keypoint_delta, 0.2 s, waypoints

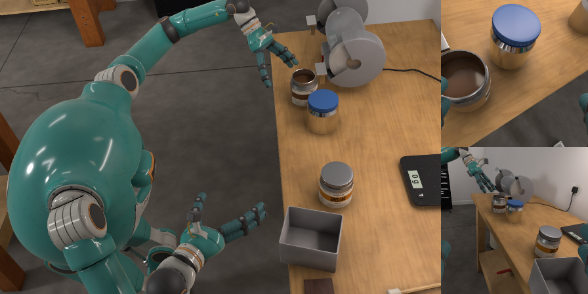R -82 806 582, 49 17 86, 87 -18 -46, 126, tips 0 -75 146, 12 74 147, -12 74 147. L 70 899 1130, 47 74 -49, -56 -17 -81, 126, tips 0 75 145, 12 -74 147, -12 -74 147. Camera 1047, -9 73 68, 99 13 0

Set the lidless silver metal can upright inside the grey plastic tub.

R500500500 L506500488542521525490501557
